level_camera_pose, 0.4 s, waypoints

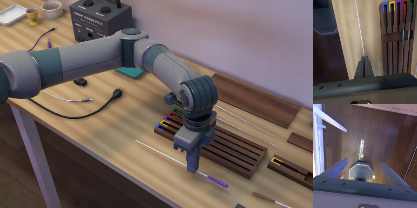R -90 618 138, 0 100 0, -60 0 -80, 128. L 90 815 647, 0 100 0, 57 0 82, 2. Camera 859, -1 67 74, 100 1 0
R478654285500600500440500420128 L523704412500600500557500582002

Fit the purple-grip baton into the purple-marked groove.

R477654285500600500440500420128 L524698420500600500491500600000
